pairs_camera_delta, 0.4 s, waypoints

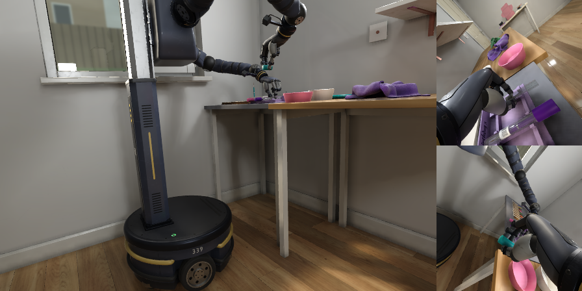R 204 -331 1047, -6 88 46, -37 -45 81, 14, tips 15 31 125, 24 61 125, 6 60 126, -10 43 56, -22 42 51. L 294 -257 1341, 22 97 -8, -49 18 85, 2, tips 15 -34 124, 16 -58 125, 6 -44 72, -10 -40 63, -21 -39 57. Base. Camera 807, -6 -98 -17

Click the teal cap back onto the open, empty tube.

R: position x=+0 y=+0 z=+0 rotation rx=+0.2 ry=+0.1 rz=+0.5 grip=-14 thumb thumb_x=+1 thumb_y=+12 thumb_z=-3 index index_x=-1 index_y=-8 index_z=-3 middle middle_x=+0 middle_y=-7 middle_z=-3 ring ring_x=+0 ring_y=+0 ring_z=+0 little little_x=+1 little_y=-1 little_z=+1 | L: position x=+0 y=-5 z=-1 rotation rx=-0.5 ry=+0.3 rz=+0.0 grip=-1 thumb thumb_x=+1 thumb_y=-11 thumb_z=-4 index index_x=+2 index_y=+10 index_z=-4 middle middle_x=+0 middle_y=+0 middle_z=-4 ring ring_x=+0 ring_y=+0 ring_z=-4 little little_x=+1 little_y=-1 little_z=-2 | base forward=+0 left=+0 turn_left=+0.0
